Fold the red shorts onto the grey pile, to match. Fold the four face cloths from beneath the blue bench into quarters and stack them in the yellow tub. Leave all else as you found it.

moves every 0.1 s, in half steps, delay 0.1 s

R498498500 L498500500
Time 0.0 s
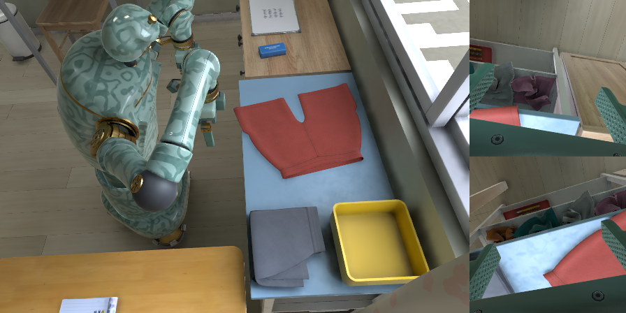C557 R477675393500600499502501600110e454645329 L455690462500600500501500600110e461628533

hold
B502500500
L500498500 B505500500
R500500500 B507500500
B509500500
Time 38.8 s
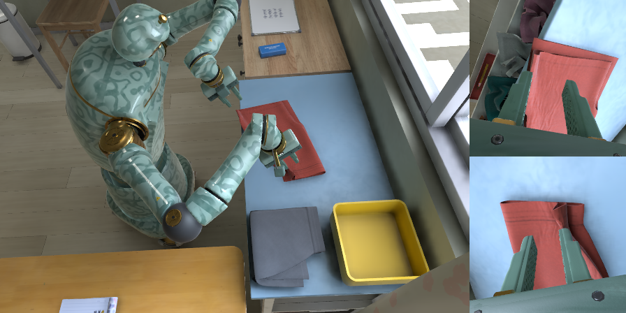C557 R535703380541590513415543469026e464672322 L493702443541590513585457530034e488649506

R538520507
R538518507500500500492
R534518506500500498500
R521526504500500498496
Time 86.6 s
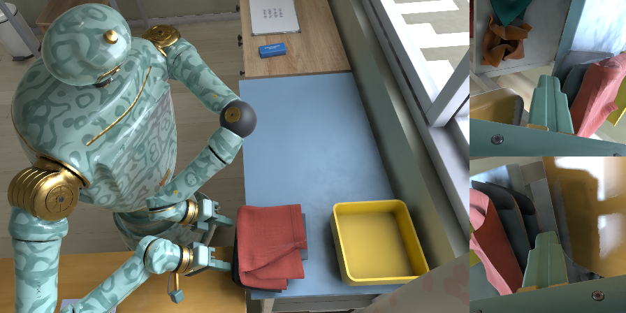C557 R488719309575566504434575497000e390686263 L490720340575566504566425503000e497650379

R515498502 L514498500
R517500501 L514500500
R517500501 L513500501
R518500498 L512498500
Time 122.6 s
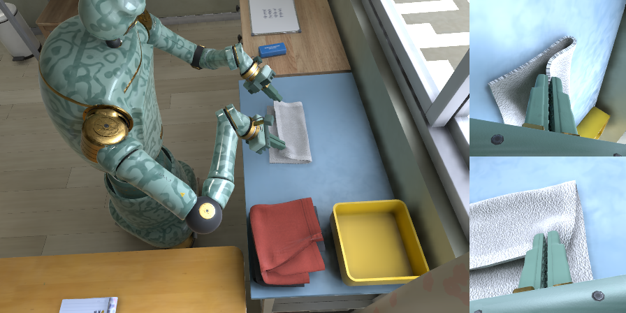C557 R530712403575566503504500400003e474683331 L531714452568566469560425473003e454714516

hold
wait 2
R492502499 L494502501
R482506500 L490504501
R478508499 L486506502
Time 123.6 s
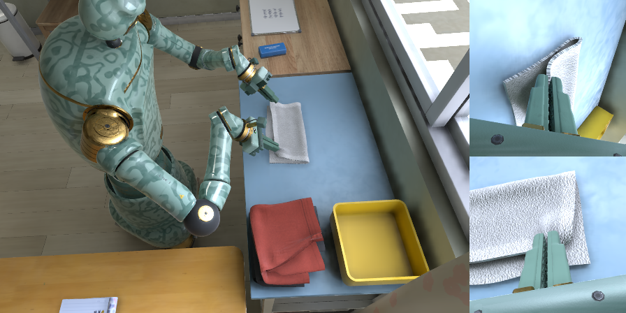C557 R525715403575566503505500400003e473685330 L528715453568566469560425473003e451715517

R484512498 L488512502
R484512498 L488512504
R486510498 L490510503
R490508499 L492506501
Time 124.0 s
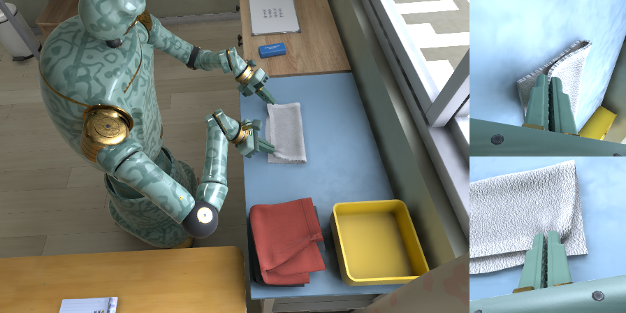C557 R522717403575566503504500400003e471687330 L525718453568566469560425473003e448716519

hold
R498500500500500500500
hold
R498500500500500500537 L500498500500498500520
hold
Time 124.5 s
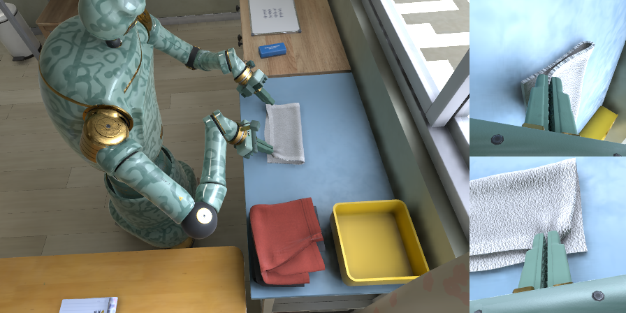C557 R521718403575566503505500400003e471688329 L525719453568566469560425473003e447717519

L498496502
R502500498 L498496502
L498496502
R500498498 L498496502
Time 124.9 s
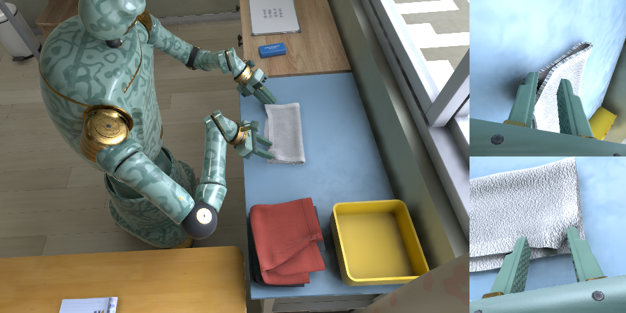C557 R521718402575566503504500400040e471688329 L525718453568566470561425473023e448717519

R498496500 L496494502
R498496500 L497494504
R498494498 L497496504
R498488498 L493496511
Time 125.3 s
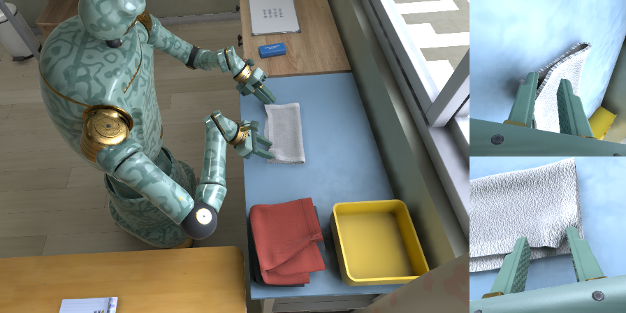C557 R521718402575566503505500400040e471687329 L524717454568566470561425473023e448717519

R496482499 L490494517
R494480499 L491494523
R494480499 L491496523e486500518
R494478499 L491496521e484500516
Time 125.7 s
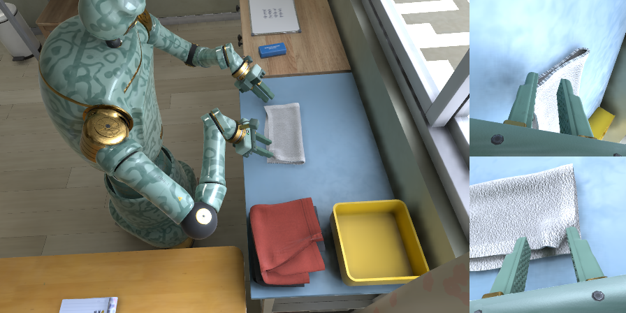C557 R520714402575566503505500400040e471686329 L523716458568566470561425473023e446716522

R494476499 L489492522e490496517
R494472497499500508500 L488480520503500508500e514486512
R493468493498500518500 L486466518506500517500e539476503
R495464493499500524500 L486456516509502521500
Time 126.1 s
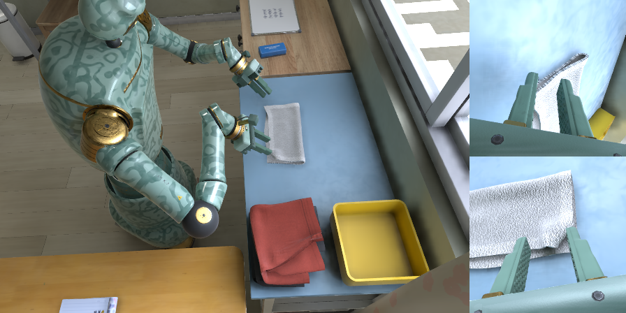C557 R519709401572569503505500400040e472684329 L521714462566569470563428472023e445715526

R493462493499500524500 L484456514511502521500
R493462493499500522500 L484456516511500521500
R493464493499502520500 L486458516511500521500
R495476495500502514500 L491472509
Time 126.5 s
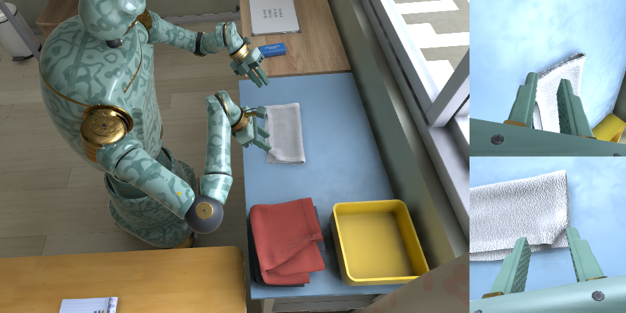C557 R517702400560580503505500400040e476676328 L518705466555580475573440468023e456707527

L496488502503500506500
hold
hold
R511506519500500514508
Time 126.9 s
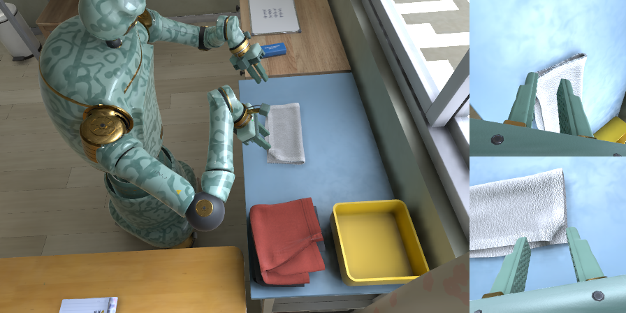C557 R517700399556583502504500400040e477672329 L517702466552583477575444466023e460701528

R523512537500502528500
R532516546500504534500
R530514546500504534500
R528512545500502534500
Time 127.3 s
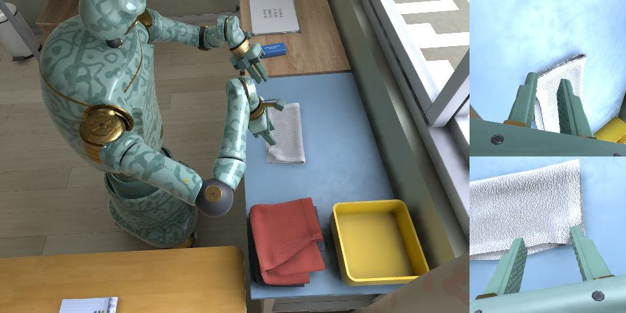C557 R522703406540592501503500400048e482670336 L517702466552583477575444466023e460701528

R528512545500502534500
R530514545500504532500
R530514543500504530500
R522518531499502522500
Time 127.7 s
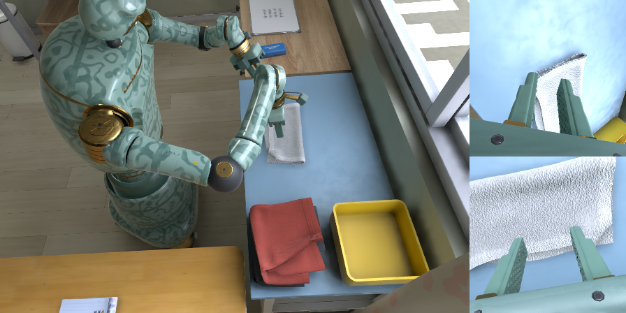C557 R529706416516599500500500400048e488668351 L517702466552583477575444466023e460701528

R514526518500502514500
R509532511501502508500
R509534511501502508500
R511532511499502508500
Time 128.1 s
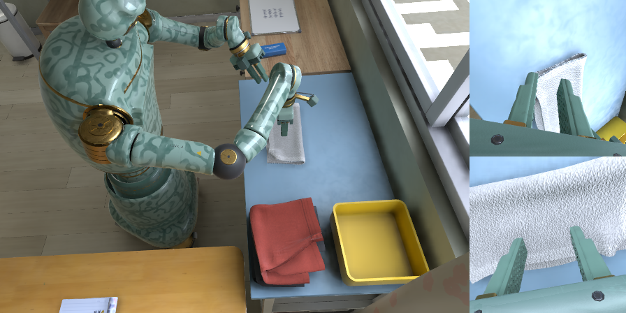C557 R532712420505600500499500400048e490669360 L517702466552583477575444466023e460701528

R511530511499502508500
R505524507
R500516502
R500512500
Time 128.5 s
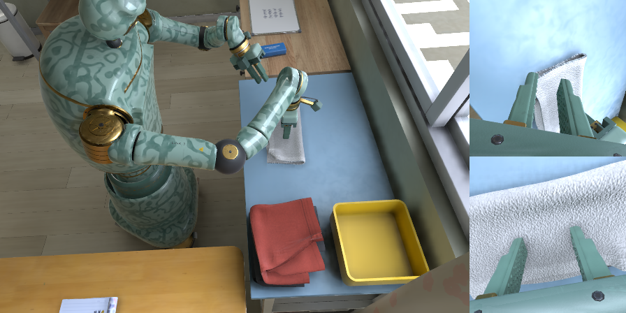C557 R534718422499600500498500400048e490672366 L517702466552583477575444466023e460701528

R500512500
R498514500
R498512500
hold
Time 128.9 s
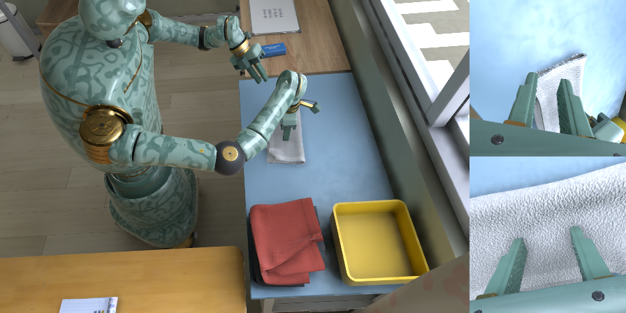C557 R534720422500600500498500400048e489673366 L517702466552583477575444466023e460701528

R498506500
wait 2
R498506500500500500492
hold
R500504498500500502492
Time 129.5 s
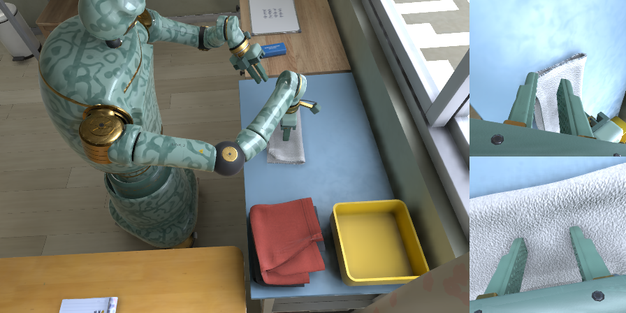C557 R534720422500600500498500400040e489674366 L517702466552583477575444466023e460701528

hold
R500506498500500500492
hold
R498504498498500500492
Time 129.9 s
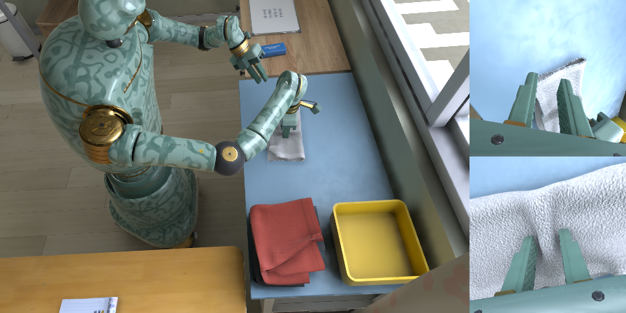C557 R534720422500600500498500400025e489674366 L517702466552583477575443466023e460701528

hold
R500506500500500500492
hold
R498504498500500500495
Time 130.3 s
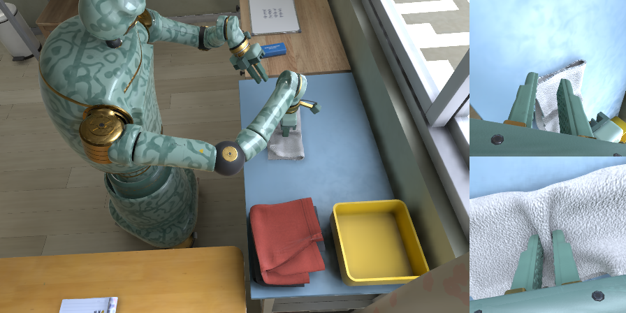C557 R534720422500600500498500400013e489674366 L517702466552583477575443466023e460701528

hold
hold
hold
R500506498500500500496
hold
hold
L500500500
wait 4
R500496498
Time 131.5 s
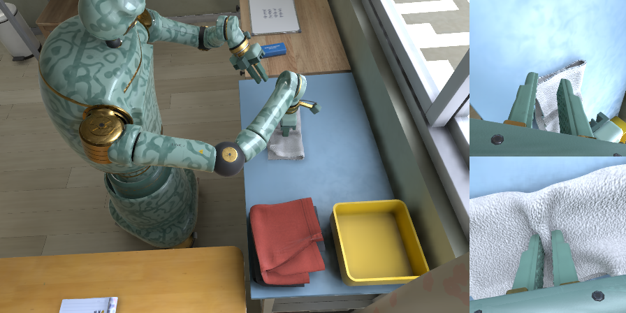C557 R534720422501600500498500400011e489674366 L517702466552582477575443466023e460701528

R500486498
R500480498
R498474500500500500492
R498460500
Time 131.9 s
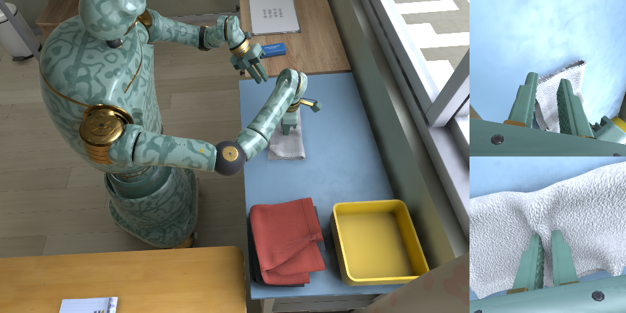C557 R534718422500600500498500400010e489672365 L517702466552583477575444466023e460701528

R500446500
R500438500
R498438500
R500438500
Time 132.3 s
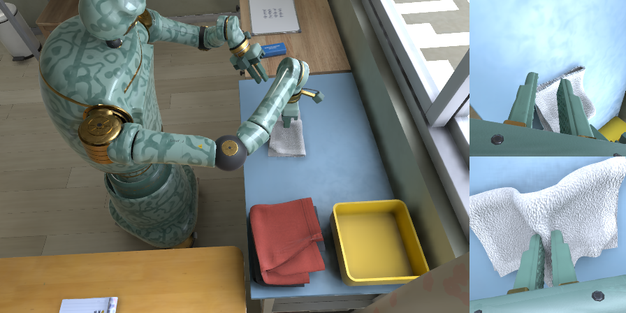C557 R534707422501600500498500400009e491666365 L517702466552583477575444466023e460701528

R500442500
R498464500
R498486500
hold
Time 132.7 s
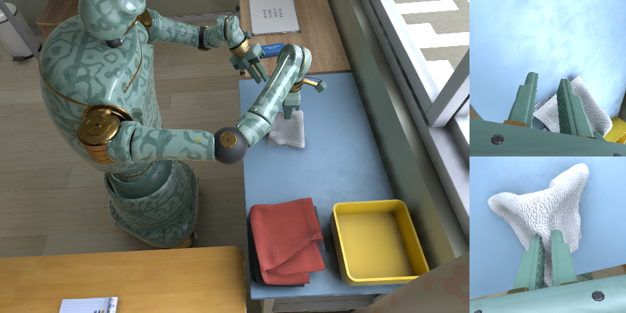C557 R534698422500600500499500400009e491659366 L517702466552583477575444466023e460701528

hold
hold
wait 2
R498484482
R495468462500502500500
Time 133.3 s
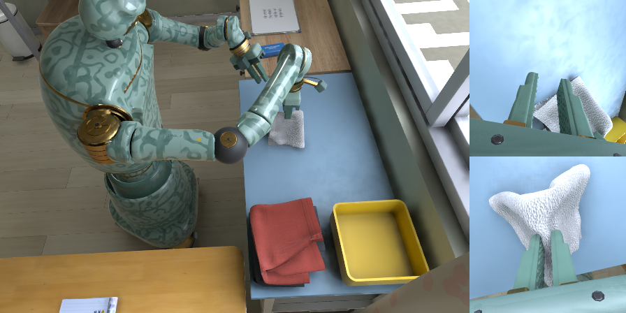C557 R534697422500600500499500400009e491659366 L517702466552583477575444466023e460701528

R494458452
R494458452
R494460454
R494460454
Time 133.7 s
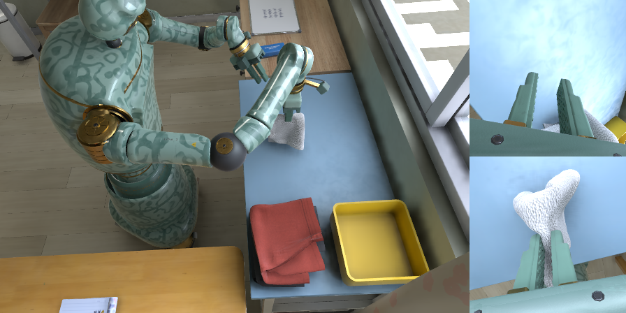C557 R533689412500600500498500400009e490654358 L517702466552583477575444466023e460701528

R494460452
R494462456
R496476472
R499490490
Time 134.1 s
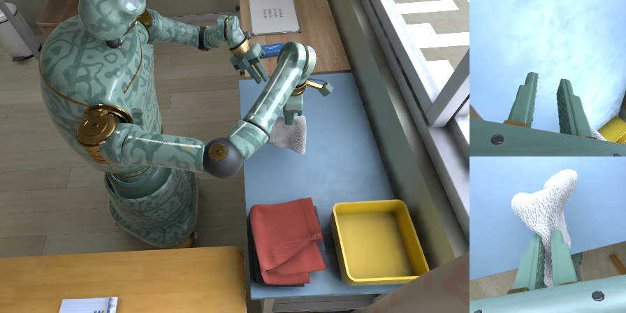C557 R532682403500600500498500400009e489649350 L517702466552583477575444466023e460701528

hold
hold
hold
hold
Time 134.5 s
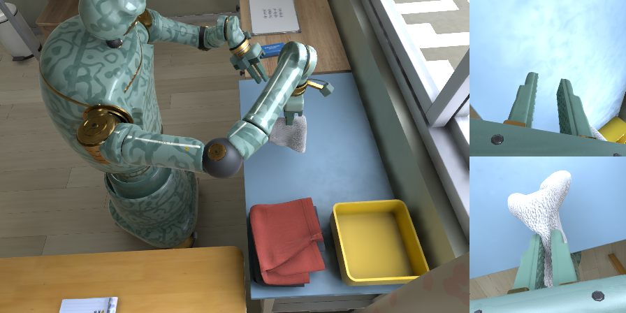C557 R532681403500600500498500400009e488648349 L517702466552583477575444466023e460701528

hold
B502499500
B504497500
B507496499
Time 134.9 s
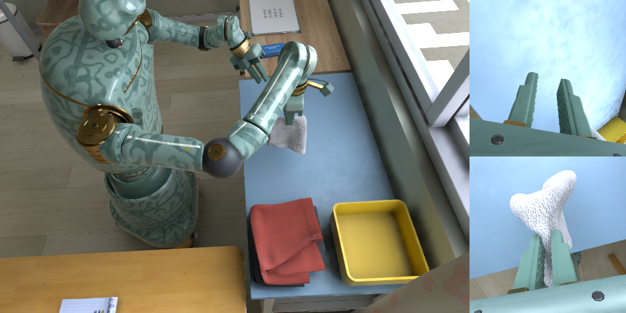C557 R532681403500600500498500400009e488648349 L517702466552582477575443466023e460701528

B509495499
B511494499
B513492499
B515491499
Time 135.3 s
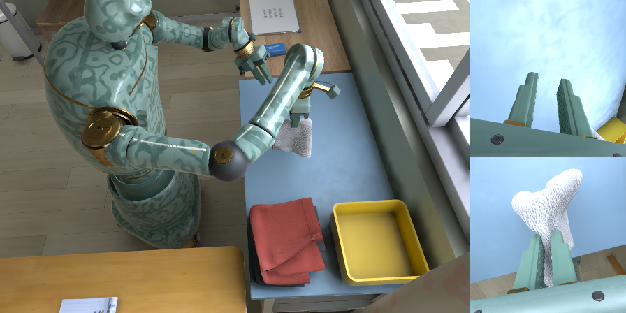C557 R537681400500600500498500400009e492648347 L521702464552583477575444466023e464701526

B516490498
B518489498
B519488498
B520487498
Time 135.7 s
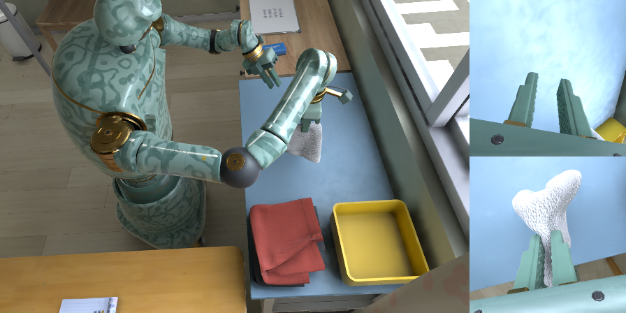C557 R543681395500600500497500400009e498648343 L529702459552582477575443466023e472701522

B521487498
B522487498
B523486498
B523486498
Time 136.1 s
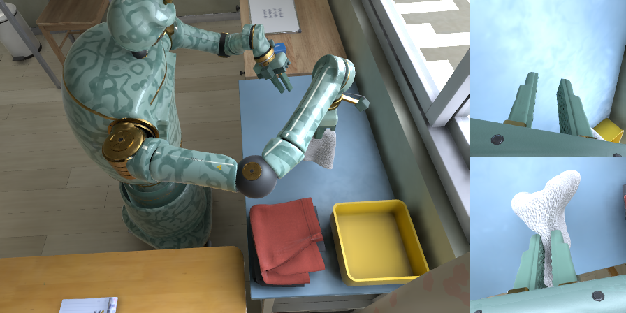C557 R552681389500600500496500400009e507648337 L538702453551583477575444465023e481701516

B522486498
B521487498
B521487498
B521488498
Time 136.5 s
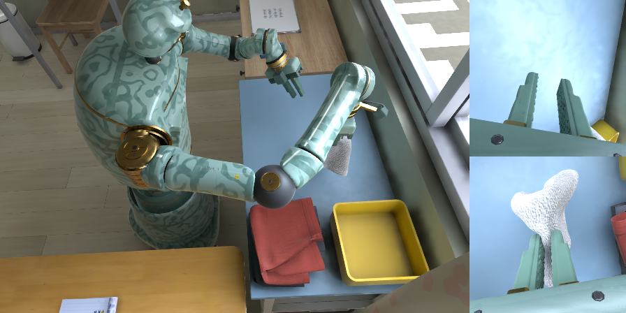C557 R561681383500600500496500400009e515648331 L547702447551583476575444465023e491701510

B520488498
B518489499
B516490499
B514491499
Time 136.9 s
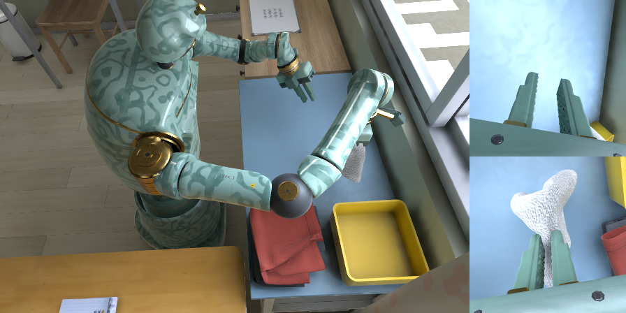C557 R570681377500600500495500400009e523648326 L556702441551583476575444465023e500701505

B513492499
B511493499
B509495499
B506496499
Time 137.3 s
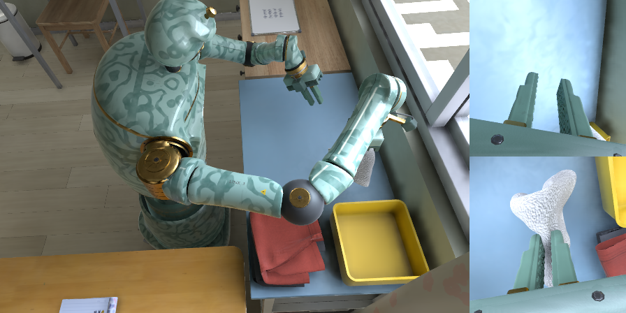C557 R575681374500600500495500400009e529648322 L561703438551583476575444464023e505701502

B504498499
hold
hold
hold
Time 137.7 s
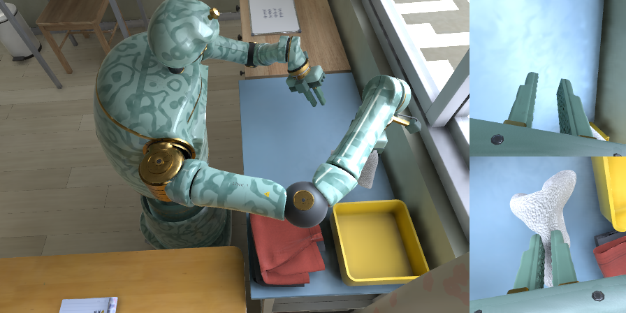C557 R576681373500600500495500400009e530648321 L563702437551583476574444464023e508701500

hold
hold
hold
hold
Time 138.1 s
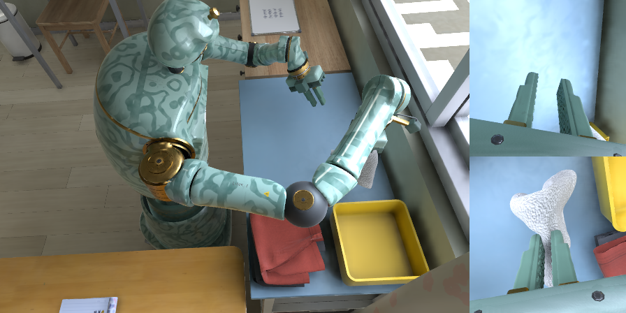C557 R576681373500600500495500400009e530648321 L562702437551583476574444464023e508701500

hold
hold
hold
hold
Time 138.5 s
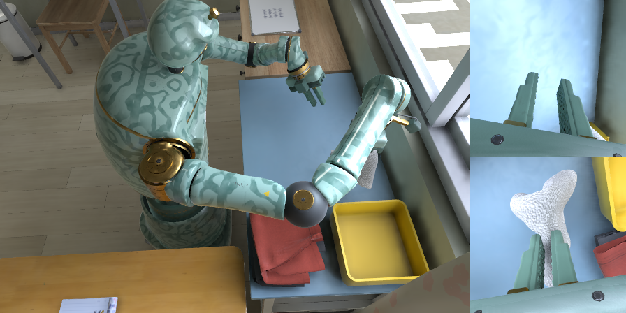C557 R576681373500600500495500400009e530648321 L562702437551583476574444464023e507701500

hold
hold
R513506480500496500500
R528514459500490500500
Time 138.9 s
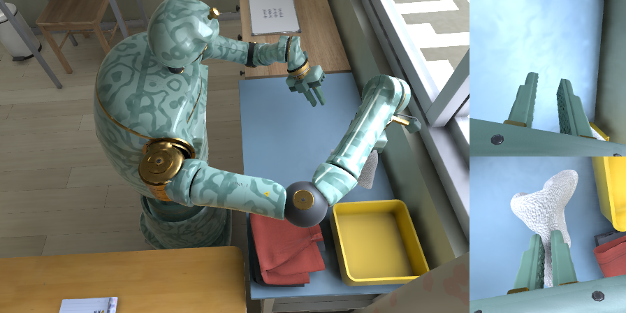C557 R576681373500600500495500400009e530648321 L562702437551583476574444464023e508701500

R537518450500488500500
R535516450500488500500
R522510446502492500500
R509506442
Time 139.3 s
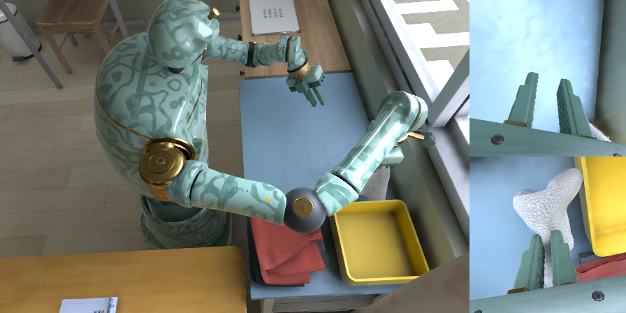C557 R583685362500600500503500400009e530652319 L562702437551583476574444464023e508701500

R500504439504500499500
R498504439
R501504441504500501500
R501504441
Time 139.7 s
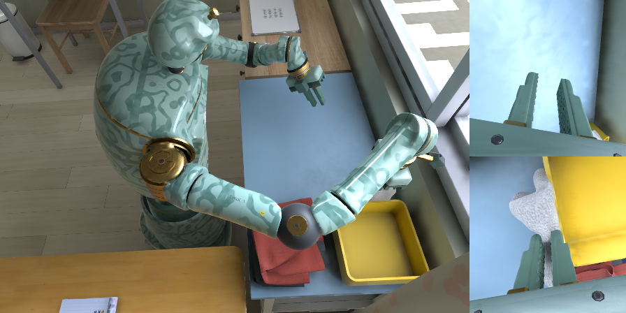C557 R584686350500600502504502400009e527654312 L562702437551583476574444464023e507701500

R501504441502500500500
R501504441502500500500
R500510451504500499500
R500518462504498501500
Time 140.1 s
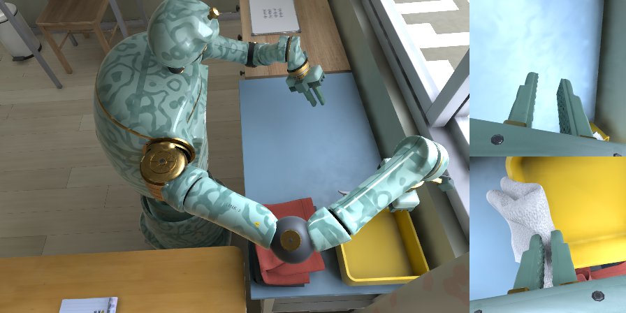C557 R585687338500600505504505400009e524656306 L562702437551583476574444464023e507701500

R499524470504498501500
R500524472504500499500
R499522470504500499500
R499522470504500499500
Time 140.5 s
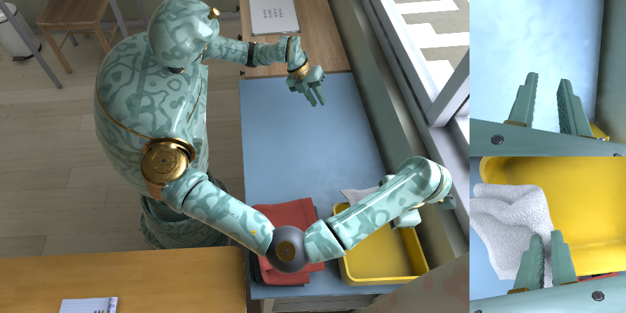C557 R585692331500600508504508400009e522660302 L562702437551583476574444464023e507701500

R500526472506500499500
R500530474
R500528476504500501500
R498528476504500501500
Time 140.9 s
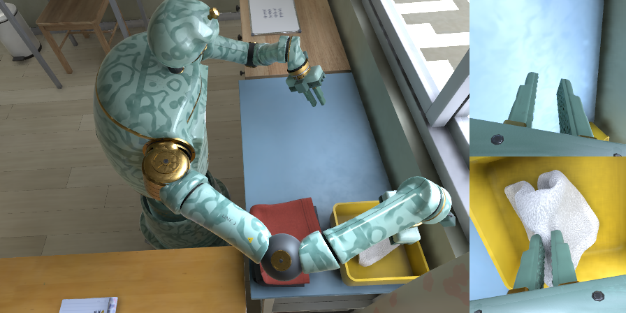C557 R585698325500599511504511401009e519664299 L562702437551583476574444464023e508701500

R498528474506500499500
R498530474506500499500
R500528478
R501526482
